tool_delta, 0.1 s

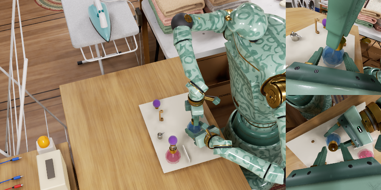R 143 1374 1062, 0 100 1, 7 1 -100, 43. L 143 1441 1064, -47 38 80, 86 0 51, 65. Camera 1479, -5 75 66, 100 6 0

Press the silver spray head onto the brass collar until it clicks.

R492500465500500480500 L500500500500500500490
